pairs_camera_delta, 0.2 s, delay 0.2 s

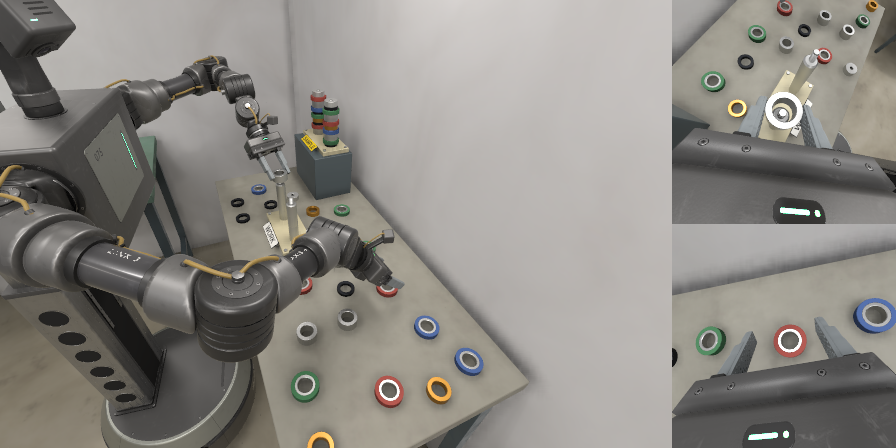R 136 125 813, 62 36 70, 46 56 -69, 82. L -176 -157 968, 46 89 3, -74 40 -53, 47. Base. Camera 667, 1 -78 -62

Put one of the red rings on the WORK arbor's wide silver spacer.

R: position x=+0 y=+0 z=+0 | L: position x=+0 y=+7 z=+5 rotation rx=+0.0 ry=+0.1 rz=-0.1 grip=-10
